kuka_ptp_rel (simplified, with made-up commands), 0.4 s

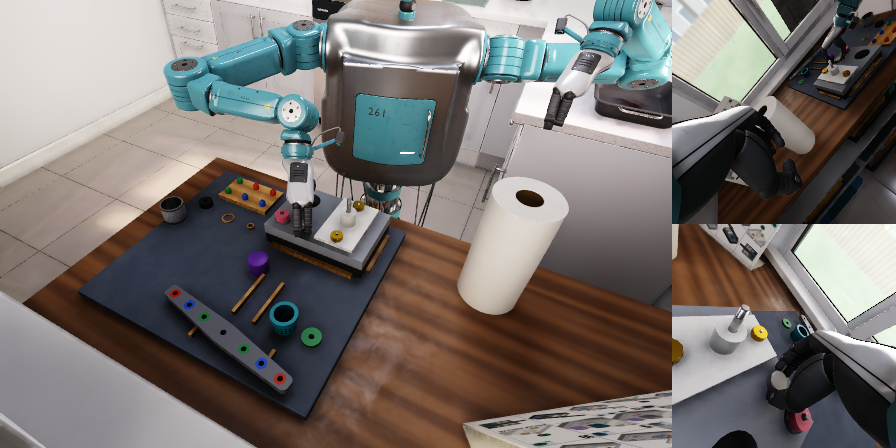R joints 89 51 -86 127 49 -78 73, 476 -165 85, 1 0 -100, 99 12 1, 30, tips 15 25 124, 23 69 125, 6 70 125. L joints 127 89 -77 135 109 -85 22, 330 298 280, 0 0 -100, -87 50 0, 12, tips 17 -27 106, 18 -66 108, 7 -43 74. Torso joints 307. Base. Camera 1066 -28 650, -72 -9 -68, -14 99 2

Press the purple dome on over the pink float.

R: PTP_REL {A1 2.55, A2 -0.31, A3 2.48, A4 -4.04, A5 3.76, A6 -4.28, A7 1.39}
R: GRIP(50.7)
R: SET_thumb({thumb_x 0.0, thumb_y -13.3, thumb_z 1.5})
R: SET_index({index_x 0.1, index_y 10.3, index_z 0.0})
R: SET_middle({middle_x 1.0, middle_y 11.1, middle_z 0.8})
L: GRIP(12.8)
